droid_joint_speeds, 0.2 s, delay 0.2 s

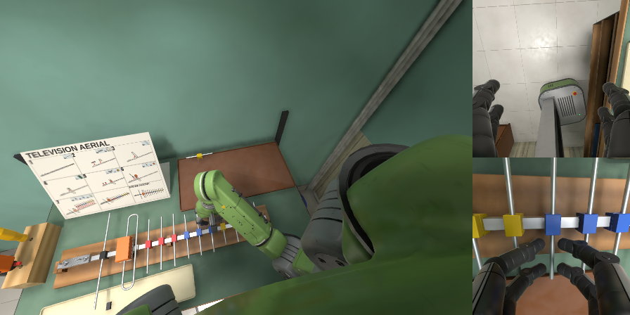R joints -28 -21 28 111 125 150 70, 334 -30 60, 2 13 -99, 18 98 13, 15, tips 19 -15 147, 18 16 146, -18 15 146, -18 -15 146. L joints 100 -29 73 75 74 -164 138, 19 541 134, 0 0 -100, 96 -28 0, 126, tips 18 74 147, 18 -74 147, -18 -74 147, -18 74 147. Torso joints 791. Base. Head -25 55. Camera 96 -29 767, 52 -24 -82, -42 -91 0

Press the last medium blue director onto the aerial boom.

[0.00, -0.08, 0.23, -0.05, -0.20, 0.24, -0.20, 0.88, 0.000, 0.000, 0.000, 0.000, 0.000, 0.000, 0.000, 0.000, 0.000, 0.000, 0.000, 0.000, 0.00, 0.00, 0.00, 0.00, 0.00, 0.00, 0.00, 0.00, 0.000, 0.000, 0.000, 0.000, 0.000, 0.000, 0.000, 0.000, 0.000, 0.000, 0.000, 0.000, 0.000, 0.000, 0.000, 0.00, 0.00, 0.00]
